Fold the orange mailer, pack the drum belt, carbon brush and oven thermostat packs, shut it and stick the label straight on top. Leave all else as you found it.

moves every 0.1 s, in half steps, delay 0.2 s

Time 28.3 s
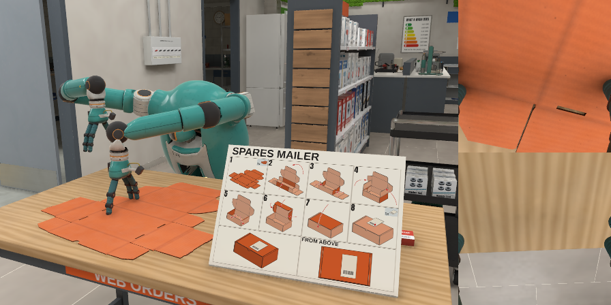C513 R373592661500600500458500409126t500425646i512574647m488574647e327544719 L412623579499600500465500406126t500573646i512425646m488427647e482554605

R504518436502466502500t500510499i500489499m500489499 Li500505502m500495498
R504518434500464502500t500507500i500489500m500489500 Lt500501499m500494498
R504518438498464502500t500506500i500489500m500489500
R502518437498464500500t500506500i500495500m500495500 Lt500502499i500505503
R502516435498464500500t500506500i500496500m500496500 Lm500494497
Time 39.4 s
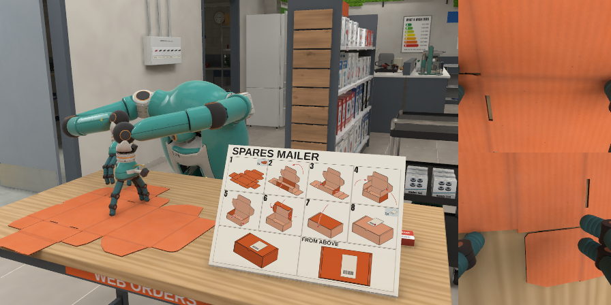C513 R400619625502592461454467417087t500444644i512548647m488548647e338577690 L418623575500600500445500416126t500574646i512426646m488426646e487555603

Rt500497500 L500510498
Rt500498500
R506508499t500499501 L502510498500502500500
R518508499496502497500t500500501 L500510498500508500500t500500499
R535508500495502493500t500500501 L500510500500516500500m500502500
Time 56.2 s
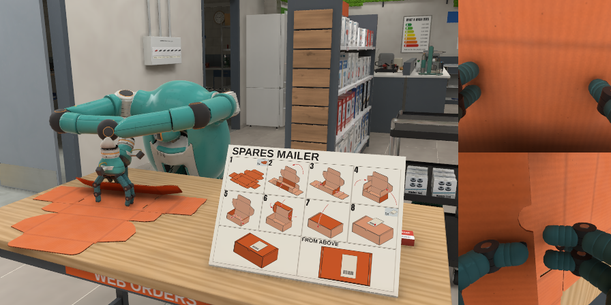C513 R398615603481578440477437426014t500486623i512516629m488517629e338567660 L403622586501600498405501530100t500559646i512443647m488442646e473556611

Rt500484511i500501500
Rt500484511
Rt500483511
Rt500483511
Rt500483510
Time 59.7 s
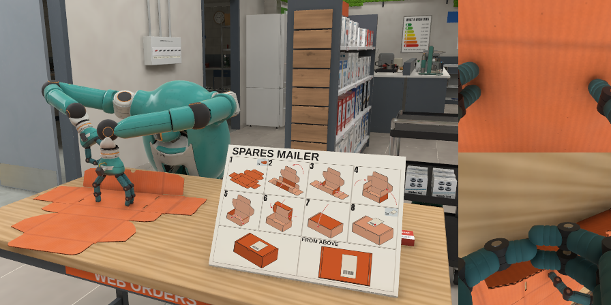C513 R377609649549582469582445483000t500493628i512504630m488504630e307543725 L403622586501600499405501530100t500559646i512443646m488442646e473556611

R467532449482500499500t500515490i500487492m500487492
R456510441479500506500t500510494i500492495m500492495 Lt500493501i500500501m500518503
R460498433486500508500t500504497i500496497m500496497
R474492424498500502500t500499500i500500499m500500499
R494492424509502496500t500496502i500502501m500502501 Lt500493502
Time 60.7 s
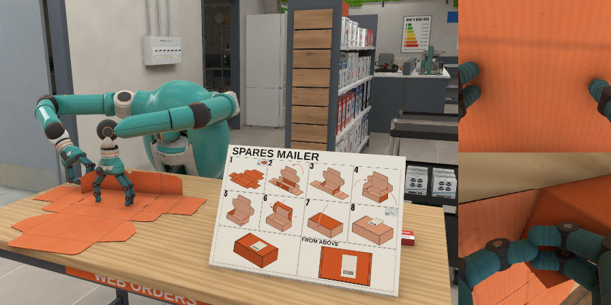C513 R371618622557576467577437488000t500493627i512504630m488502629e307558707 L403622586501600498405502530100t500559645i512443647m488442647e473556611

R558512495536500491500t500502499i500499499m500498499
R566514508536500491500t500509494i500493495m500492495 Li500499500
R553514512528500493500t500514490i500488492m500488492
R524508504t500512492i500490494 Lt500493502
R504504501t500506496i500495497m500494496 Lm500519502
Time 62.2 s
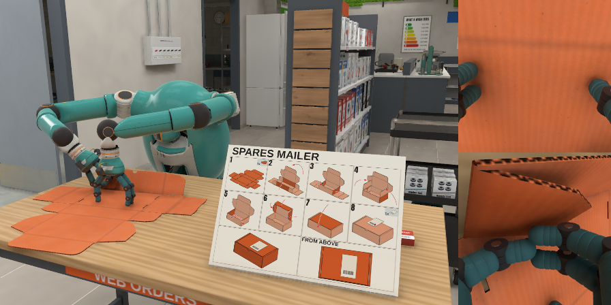C513 R390620620565576496570438464000t500494627i512503629m488503629e315565686 L403622586501600499405501530100t500559646i512442646m488442646e473556611

Rt500504498i500496498m500496498 Li500501500
Rt500500501i500500501m500500501
R499504494t500496502i500503502m500503502
R498506491t500495503i500504503m500504502 Lt500491501
Rt500496502i500503502m500503501 Li500501500m500520502
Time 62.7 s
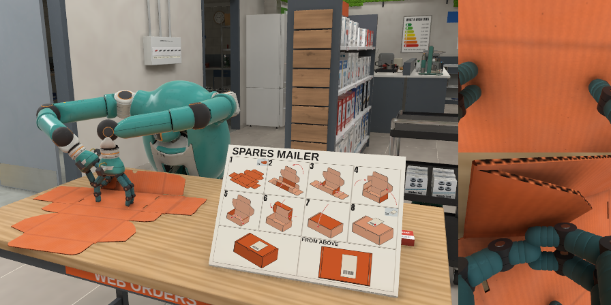C513 R390620620565576496570438464000t500496626i512501628m488501628e315565686 L403622586501600499405501530100t500559646i512442646m488442646e473556611

hold
Rt500504497i500497498m500496498
R501500496t500509494i500493496m500492495 L504542503i500504501m500517502
R500468488500498512500t500503500i500500501m500499501 L506524503t500493500i500506500m500510501
R498426477497496528500t500486509i500519510m500517508e513436474 L508502501t500494500m500507500
R499402471495496536500t500468514i500533513m500528511e523418464 L510478502
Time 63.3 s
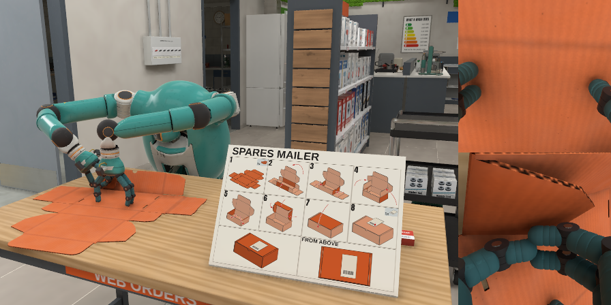C513 R390621619565576496570438464000t500494626i512502629m488502629e315565685 L403622586501600499405501530100t500559645i512442646m488442646e473556611

R499400473495496536500t500466512i500535511m500535511 L508454500i500506500m500505500
R503434472498496532500t500475506i500525505m500527507 L512446500t500499500i500506500m500506500
R508480469501498527500t500488502 L522450502t500504500i500506500
R511502465502500523500t500496501 L535456507i500506500m500506500
R511504465502500523500i500501500m500502500 L547462509i500506498m500506497
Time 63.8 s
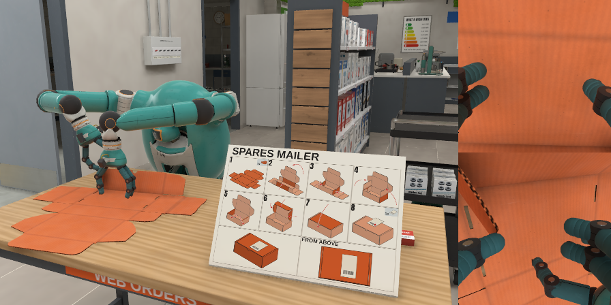C513 R389599612541591495586460469057t500462641i512536642m488535642e322548676 L406614586500600499405500531086t500553645i512451646m488451646e476551610

R510504467502500523500 L555466510t500501500i500505496m500505496
R510504467502498523500 L557468513i500506493m500505493
R510506469504498523500 L558472515i500505493m500504493
R502512466503502525500m500496500 L557472523i500504493m500504493
R493520462503508525500m500489501 L557472535501508506500i500504493m500505493
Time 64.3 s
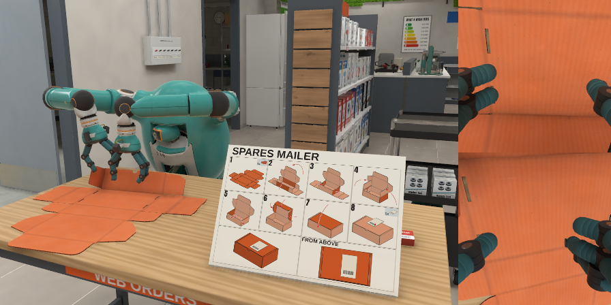C513 R391599603520598498593480471068t500458642i512541642m488545642e334544663 L419604587500600499404501530080t500557646i512460642m488460642e491545608

R483530458503516525500m500481502 L554472549499514516500i500504493m500505493
R500500500500500500500m500473504 L500500500500500500500i500505495m500505495
Rm500484501 Li500505497m500505497
Rm500498500 Li500505499m500504499
Rm500504500 Li500505500m500505500
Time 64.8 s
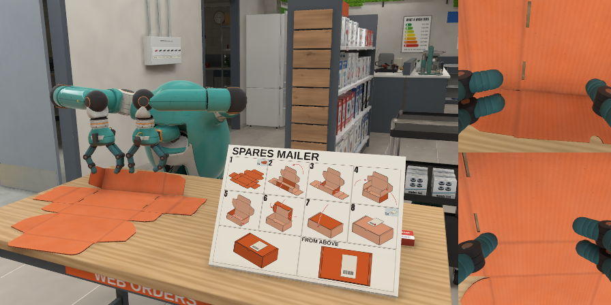C513 R395599600507600497598492481066t500458642i512541642m488541642e341542658 L431600589502600501402502521072t500556646i512468632m488468631e501543608

Li500505500m500505500
Lt500502500i500505500m500505500
Lt500504500i500505500m500505500
Lt500505500i500505500m500505500
Lt500505500i500505500m500505500
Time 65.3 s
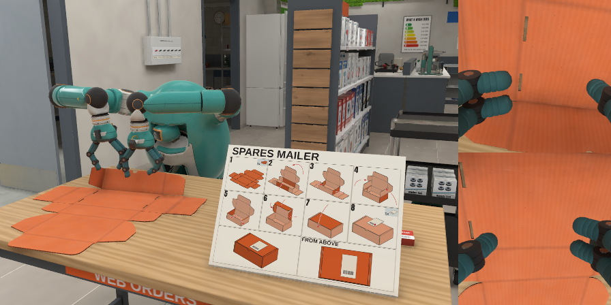C513 R396598601509600498597490480066t500458642i512541642m488540643e341542658 L429601588502600500403502522066t500557645i512475631m488475630e499543608

Lt500505500i500505500m500505500
Lt500505500i500505500m500505500
Lt500504500i500505500m500505500
Lt500504500i500505500m500505500
Rm500501500 Lt500503500i500505500m500505500
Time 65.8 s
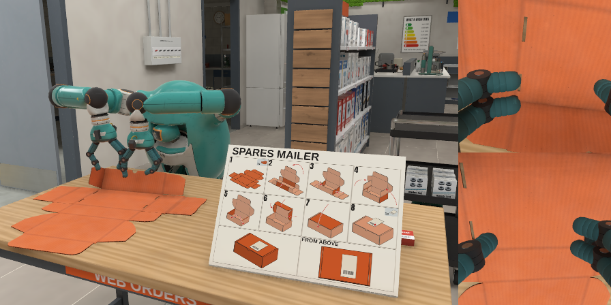C513 R396598601510600499597490479066t500458642i512541642m488540643e341542658 L429601587502600500403502522066t500564645i512481631m488481630e499543608

Lt500503500i500505500m500505500
Lt500503500i500505500m500505500
Li500505500m500505500
Rm500502499 Lt500502500i500505500m500505500
Lt500502500i500505500m500505500
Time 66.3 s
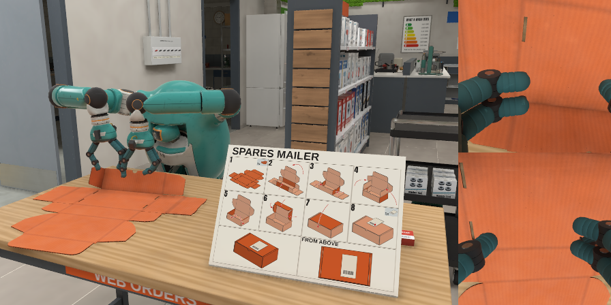C513 R396598601510600499597490479066t500458642i512541642m488540643e341542658 L429601587502600500403502522064t500569646i512489631m488489631e499543608

Lt500499500i500501499m500501499
Rm500502500 Lt500485503i500505496m500505496
Lt500497500i500502500m500502500
Lt500500499
Rm500499500 Lt500504498
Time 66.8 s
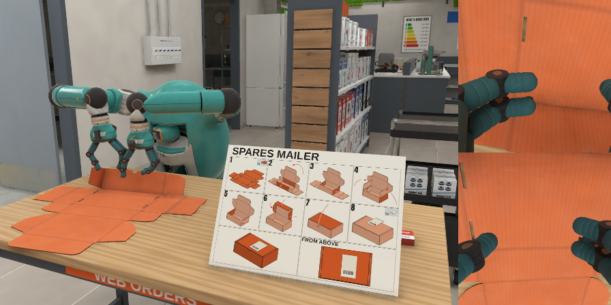C513 R396598601510600499597490479066t500458642i512541642m488541642e341542658 L429601587502600500403502522056t500567647i512494630m488494629e499543608

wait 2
Rm500500501
Rm500500501
hold
Lt500493503i500505497m500505497
Lt500505500i500501500m500500501
Lt500502499i500499500m500499500
Lt500504498i500498501m500498501
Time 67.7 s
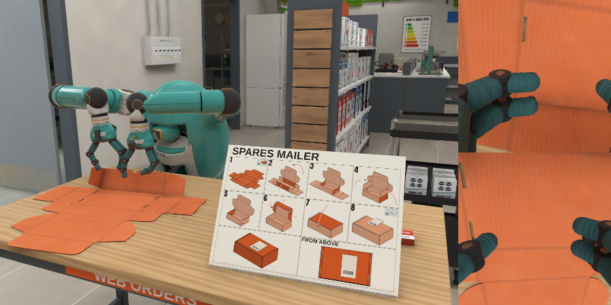C513 R396598601510600499597490479066t500458642i512541642m488541643e341542658 L429601587502600500403502522052t500565646i512497630m488497630e499543608

hold
hold
Rm500501499
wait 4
Lt500496503i500503498m500503498
Lt500482505i500508495m500508495
Lt500469504i500513491m500513491
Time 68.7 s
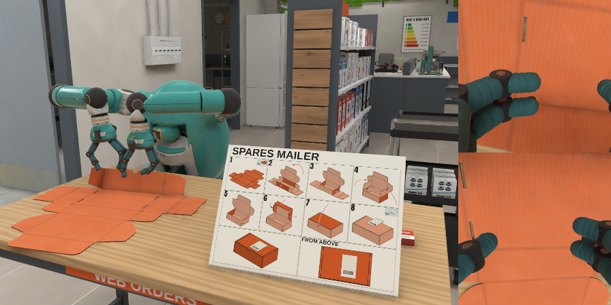C513 R396598601510600499597490479066t500458642i512541642m488540642e341542658 L429601587502600500403502522054t500567646i512496630m488496630e499543608

Lt500471502m500511493
Lt500481500i500506496m500506496
Lt500526495i500489507m500489507
L508498501t500530495
L540486503i500489507m500489507
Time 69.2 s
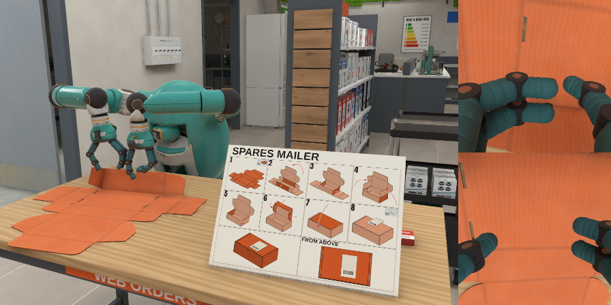C513 R396598601510600499597490479066t500458642i512541642m488541642e341542658 L429601587502600500403502522011t500536650i512509622m488509622e499543608

L569478511500500502500
L571482525499504514500t500501499
R500506498500502502500 L556490537500508524500
R494532489502508509500 L546494545498508530500
R490558478504514513500 L541498550498508532500
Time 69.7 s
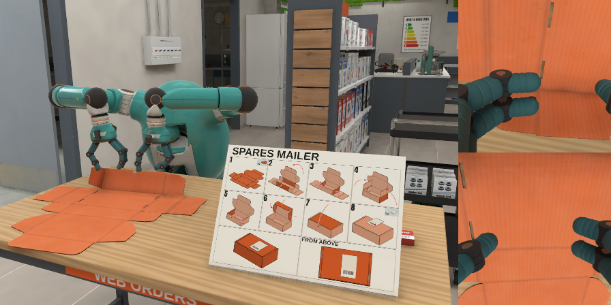C513 R396598601509600498597490479066t500458642i512541642m488541642e341542658 L442597591495600499403496525052t500565645i512496630m488496630e514542610

R492568476504514513500e526522480 L537502552498508532500t500501500
R493566480502510509500e521524484 L534504555498508532500
R495562485501506504500e514528488 L535512565498508532500t500501502i500502499m500502499
R494558487 L533522575500508531500t500487504i500507496m500507496
R498542491 L528536580504506531500t500473504i500512492m500512492
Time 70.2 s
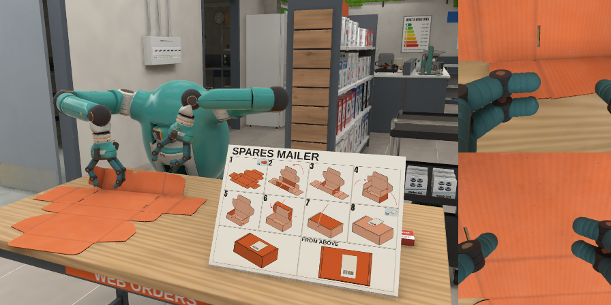C513 R394612597501600501595500470066t500458642i512541642m488541642e346547654 L451597604468595498410471532052t500565645i512496630m488496630e542543621

R498530498 L521548573505504529500t500469502i500511492m500512492
R500522500 L513556549506504523500t500477500i500507495m500507495
R500524500 L508562522507504520500t500524496i500490507m500490507
R500524500 L502564498503502515500t500530496
R500528500 L499556482499502514500m500489507
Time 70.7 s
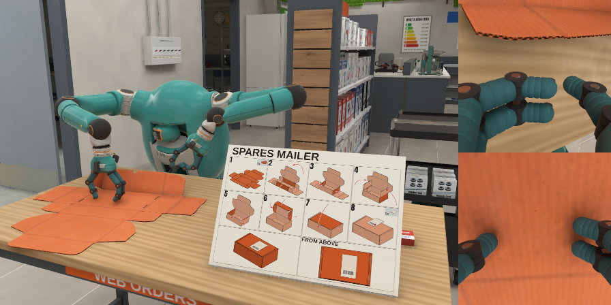C513 R393624595500600501595501469066t500458641i512541642m488541642e348553653 L457609624442582502424445535010t500535649i512508622m488508622e561543638

R500530500 L495542460493502513500e496518491
Ri500501501m500500501 L495528442488502510500t500501499e494514489
L499510431483500505500e494506491
Rt500503502 L499498427483498503500
L483490426494500501500
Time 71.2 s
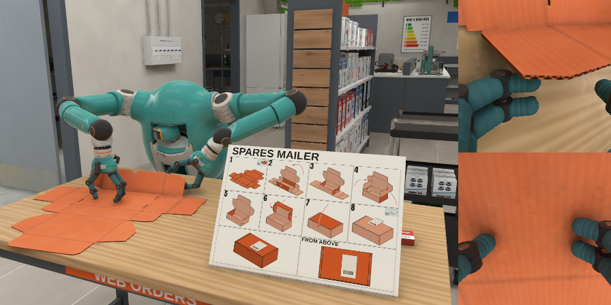C513 R393624595499600501595502469067t500456640i512540641m488541642e349554652 L456620617434575501431439539052t500565646i512496631m488496631e561549637

Ri500502502 L464490430506500499500t500501500
Rt500503502 L447492447519500497500t500502500
Rt500504502i500502502 L437494468527500495500t500502502i500502499m500502499
L432494481532498492500t500488504i500508495m500507495
Ri500502501 L434496492532496490500t500473504i500512492m500512492
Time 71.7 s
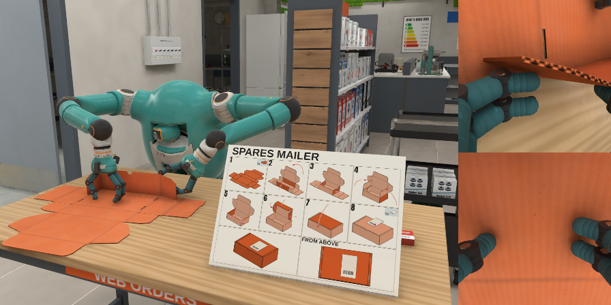C513 R393624594498600500595502468067t500457641i512541642m488541643e349554652 L449619600434575503432438538052t500565646i512496631m488496631e554554629

L440500505532496490500t500470502i500513492m500512492
Rt500508500 L441504520532498490500t500479501i500511495m500507496
Rt500510500i500505502 L442508540533500488500t500495500i500507499m500501500
Rt500513500i500508502m500504501 L442510550530502489500t500506500i500505502m500497503e442510471
R506530503t500514499i500509502m500505501 L459508535518502491500t500513500i500502505m500495504
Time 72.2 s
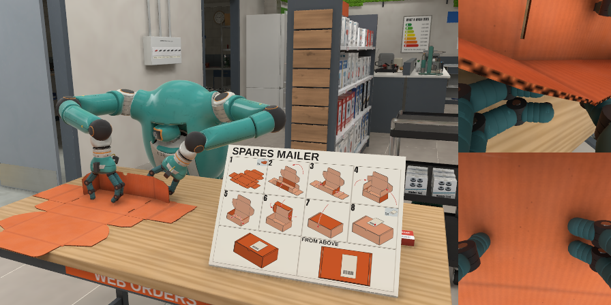C513 R392624594497600501595503469069t500451642i512536642m488538642e349554652 L436619602440576525426436518015t500536650i512501622m488509623e539560618

Rt500515499i500511502m500506501 L475506516507502495500t500516499i500499507m500495504
Rt500516499i500512502 Lt500518498i500496509m500494503
Rt500515499i500514502m500507501 Lt500518497i500494510m500494503
Rt500514499i500513502 Lt500510498i500496504
Rm500504501 Lt500503499m500498501
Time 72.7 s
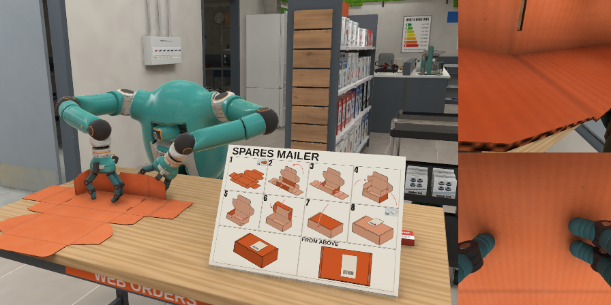C513 R392624595498600501595502469066t500456642i512538642m488540642e348554653 L430620608443575533424436511036t500555649i512502627m488502628e532562614

Rt500512499i500512502
Lt500498500i500501499m500501499
R510524502 L506500501t500498500
R508504501t500509500 L519494518t500497500m500502499
R502484502t500506500i500512501 L534490535498500500500i500488500m500488500
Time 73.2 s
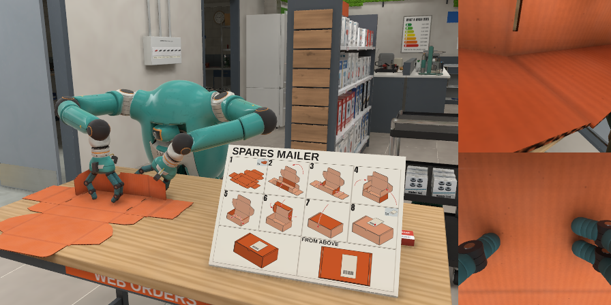C513 R391624595499600501595501469063t500461641i512540642m488542643e348554653 L429620608444575534423437512042t500558648i512500629m488499629e531562614

R490470500498502500500t500499500m500499500 L542490536487502504500t500497501
R486472499t500492500i500496499m500497499 L532492524483502505500t500497501i500490500m500490500
Rt500490501i500491499 L514496511t500509497i500489502m500489502
Ri500491499 Lt500505497
Li500494502m500494502
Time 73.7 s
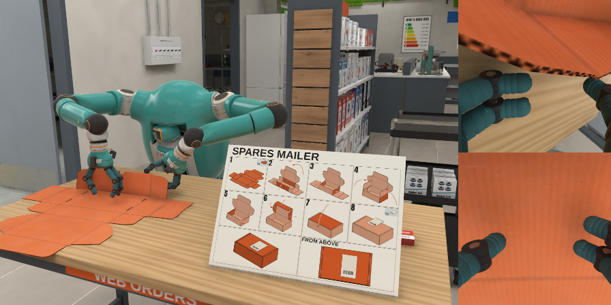C513 R390619595500600500595500468065t500464641i512549643m488542643e346552654 L437618615442577527425437518049t500555649i512489628m488489628e541557619

R500500500i500497500 L500500500500500500500t500499499
hold
R498498500 L502500502
R494498497 L504500503498502500500t500501502i500504498m500504498
R487494495 L515498507489502502500t500487504i500510495m500510495
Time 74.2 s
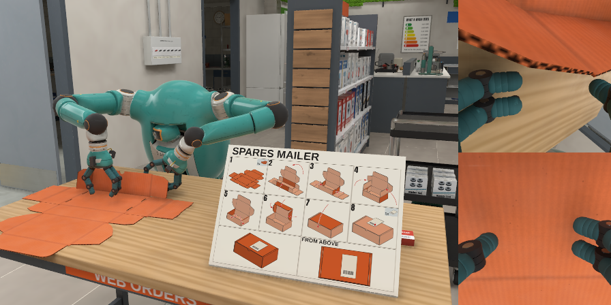C513 R390619595500600500595500468066t500458642i512541643m488541642e346552654 L437618615442577527425437518060t500559646i512482631m488482630e541557619

R476492496500504500500 L530496514477504506500t500473503i500515492m500514492
R470490496500506500500 L541494520468506508500t500474501i500511494m500511494
R466490496500506500500 L543492520466506508500t500482499i500506498m500506498
R474494495500506500500 L534494516475504505500i500501501m500501501
R488498498
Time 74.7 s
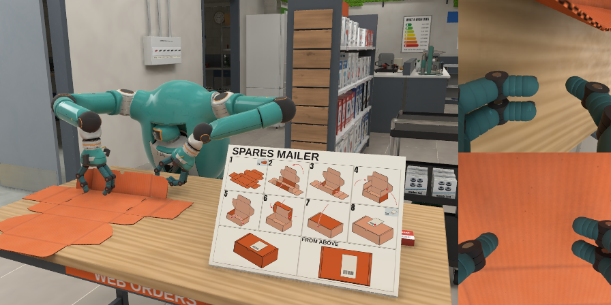C513 R384616594500600500594500465066t500458642i512541643m488541642e344551655 L444616618439578515428438533023t500536649i512495624m488495623e549553625

R496500499500500500500
L500500498t500499499
hold
L500500500
hold
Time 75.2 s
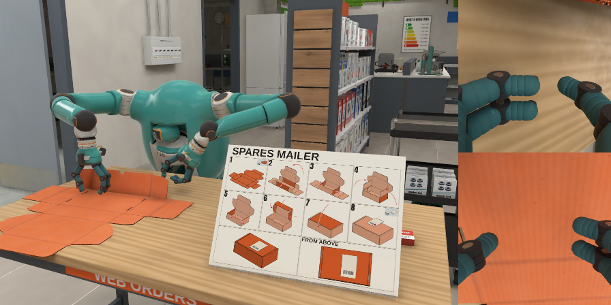C513 R382616593500600500593500464066t500458642i512541643m488541642e342550656 L447616619438578509430440538018t500530648i512496625m488495625e554550629

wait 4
R502500502
R501498504
hold
hold
hold
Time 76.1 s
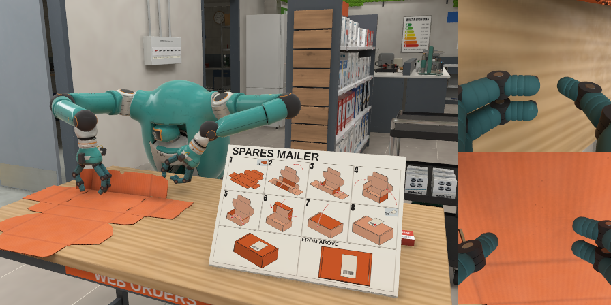C513 R382616594500600500593500464066t500458642i512541643m488541642e342550656 L447616619438578509430440538018t500530647i512496625m488495625e554550629

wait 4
R504502501 L502500500
R510502500 L507500503 B502499497
R520500500500498500500 L517500507500498500500 B504498493
R527500499500496500500 L523500508500496500500 B506497490
R528500501500494500500 L524500511500496500500 B507497489
R522500502 L519502510500496500500 B505498491
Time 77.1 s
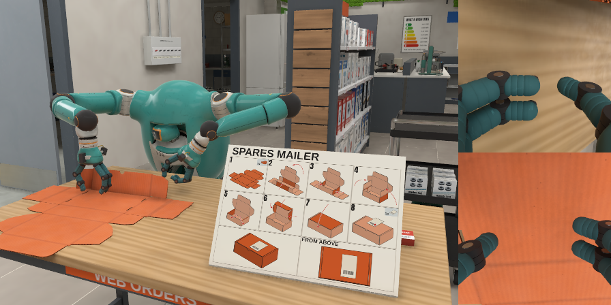C513 R383616594500600500593500463066t500458642i512541643m488541642e342550656 L448616620438578510430440539018t500530647i512496625m488495625e554550629

R510500500 L509502504
hold
hold
hold
hold
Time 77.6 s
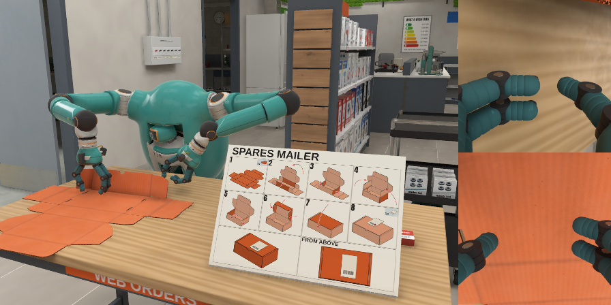C513 R382616594500600500593500464066t500458642i512541643m488541642e341551656 L448616620438578509430440539018t500530647i512496625m488495625e554548629

hold
hold
hold
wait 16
R520508522500506500500 L503480494498498489500
R543516545500512500500 L506460489497498481500
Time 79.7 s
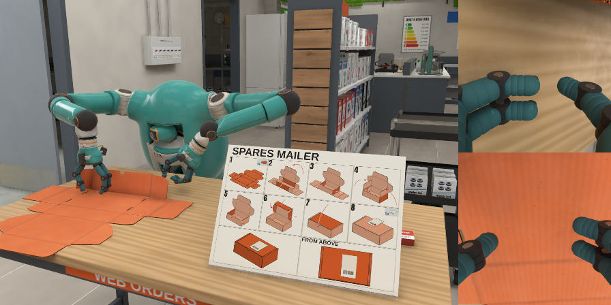C513 R382616594500600500593500464066t500458642i512541643m488541642e341551656 L448616620438578509430440538018t500530647i512496625m488495625e554548629

R549518554500514500500 L506454489496498479500
R547516552500514498500 L506458489496496479500
R542514549502512498500 L505468493497498483500t500503500i500492508m500492508
R537512543502510498500e500498500 L503478496496498487500t500512499i500475517m500479515
R526508537 L502484498496498491500t500517499i500461520m500465519
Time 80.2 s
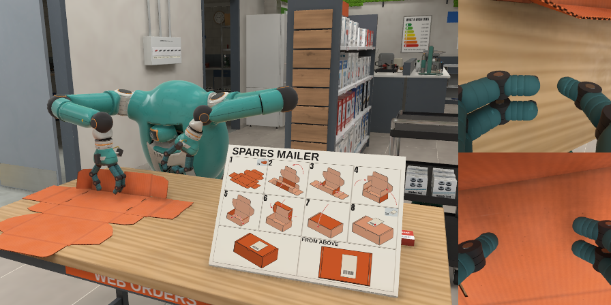C513 R393620606500600500589500454066t500458642i512541643m488541642e339552656 L450606617452587505420454538018t500530647i512496625m488495625e551544627

R515504529500502500500 L502486500497500493500t500514498i500467513m500466514
R511502527 L502490500499500496500t500507499i500479506
R509502526 Lt500503499
R509502526 Lt500500499m500496501
R506500521 Lt500500499i500499500
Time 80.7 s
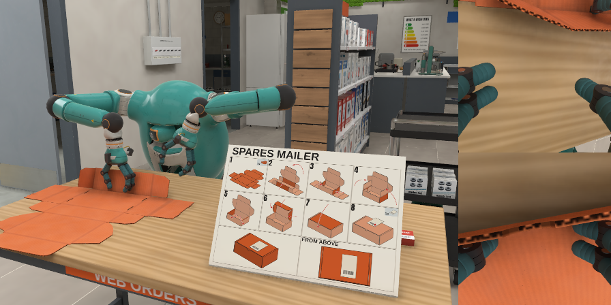C513 R399621615500600500587500450066t500458642i512541643m488541642e339552657 L450602616458591503417460538074t500547647i512456647m488456646e549542625

R486494489
R461488456 Lt500501500
R450484440500494500500
R449484437500486500500e502494498
R451484438500480502500e504492499
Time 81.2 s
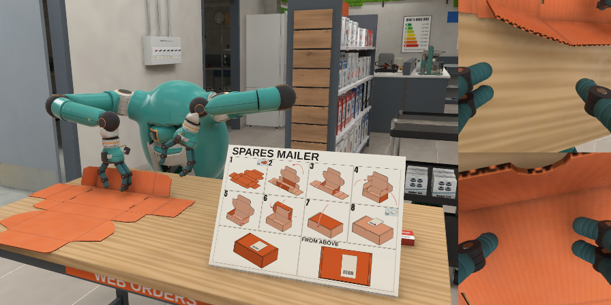C513 R396620613500600500587500450066t500458642i512541643m488541642e337551658 L450602616458591503417460538076t500547646i512454647m488454647e549542625

R456486443498480502500e509496494
R472492464498486500500
hold
hold
hold
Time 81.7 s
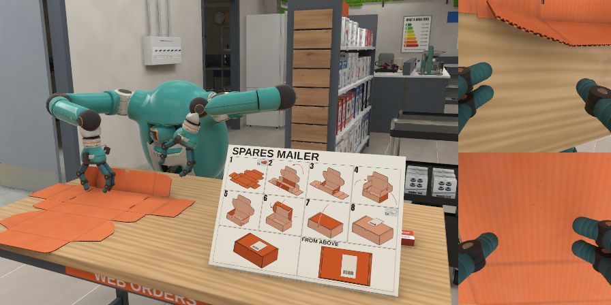C513 R384616599501600500593499464066t500458642i512541643m488541642e338551657 L450603616458591503417460538077t500547646i512454647m488454647e549542625

R495518495500504502500 L500508502502500502500t500495497i500504497m500505497
R491534492500508502500 L499514504501502506500
R493538495 L499516506500502508500t500495495i500506494m500506494
R498532498 L501516506503502507500t500495493i500505493m500505493
R500530500 L501518506503502507500t500495493i500504493m500504493
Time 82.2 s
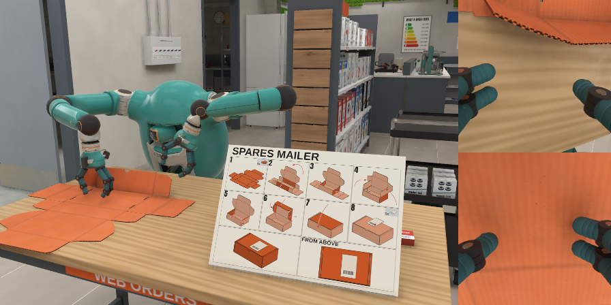C513 R383621598500600500592500461066t500458642i512541643m488541642e339553657 L450604617455589504418457539068t500543643i512458644m488459644e550543626

R500528500 L501518504502502509500t500496494i500504493m500504493
R500530500 L499518504502502509500i500504493m500504493
L497516504501502506500t500499498i500505494m500504494
R498530502500500498500 L497516504501502506500t500499498i500505496m500505496
Ri500501501 L500516502503502507500t500498497i500505498m500505498
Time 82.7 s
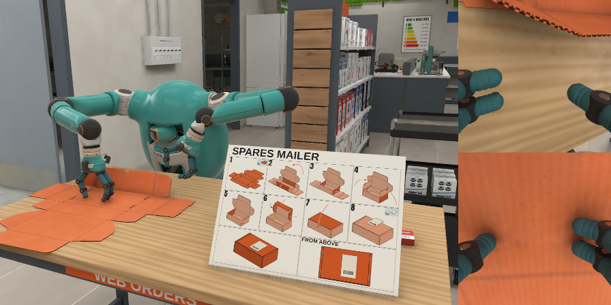C513 R383624598498600500592501461067t500457641i512540642m488541642e339555656 L450609619449586506422451540053t500536634i512466633m488466633e552544628

Ri500502501 L500518502503502507500t500497496
Rt500502501 L500518502502502509500t500496497i500505500m500505500
Rt500503502m500499501 L500516502502502509500t500496498i500505500m500505500
L498516500501502506500t500496499i500505500m500505500
Ri500502502 L496516497501502506500t500497500i500505500m500505500
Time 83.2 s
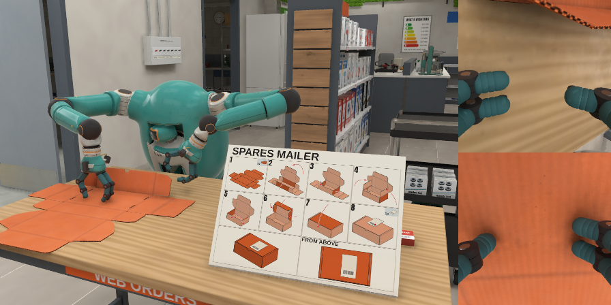C513 R383624598498600500592501461067t500457641i512540642m488541642e339555656 L450613621444582509426446540045t500533630i512472631m488472630e554546629

Rt500503502 L497514495500502508500t500494500i500505500m500505500
L497514493i500505500m500505500
Ri500503501 L496514491499500506500t500495500i500505500m500505500
Rt500504501i500503501 L494514487497500506500t500496500i500505500m500505500
L493512484497500504500t500496500i500505500m500505500
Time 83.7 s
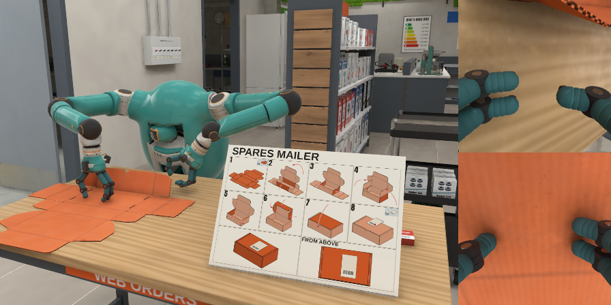C513 R383624598498600500592502461067t500457641i512540642m488541643e340555656 L450617621439579510431441541030t500526629i512479631m488479630e555548630

L493512482497500504500t500496500i500505500m500505500
L493510482497500504500t500495500i500505500m500505500
Rm500498500 L493510480495500503500t500495500i500505500m500505500
L494508477495500503500t500495500i500505500m500505500
Ri500504501 L498502457489500504500t500495500i500505500m500505500e497498495
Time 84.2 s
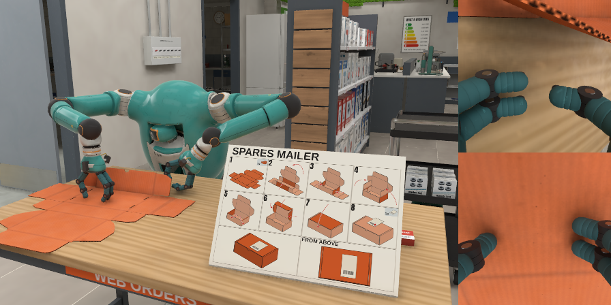C513 R383624598498600500592502461067t500457641i512540642m488541643e339555656 L448620617435576508434439543016t500520630i512487631m488487630e554550629

Rt500504501 L496494432483500505500t500495500i500505500m500505500e495498493
L481490425491500502500t500495500i500505500m500505500e478508478
L464488432504500499500t500495500
Rt500504501m500498499 L446488449515500495500t500495500
L436492470526500493500t500495500
